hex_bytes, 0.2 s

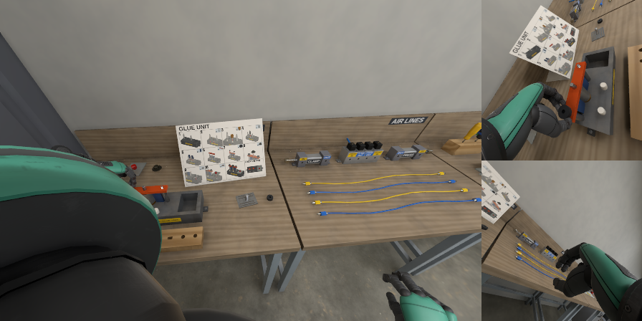R 344 483 118, 31 71 64, 11 -69 71, 19, tips 15 30 124, 24 64 125, 6 64 125, -10 40 66, -22 39 59. L -442 507 447, -2 100 0, -69 -1 -73, 25, tips 18 -28 124, 21 -73 126, 6 -62 124, -9 -40 59, -21 -39 54. Base. Head 34 40. Camera 668, 0 64 77, 100 0 0

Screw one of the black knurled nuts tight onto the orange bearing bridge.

8048017FF800800800CB48008008008008008008008008008008008008008008007FD8067F38107F2AE1DBB7FA85D81C8007D880B8057C281480280280F7FC8008118018067FF800800
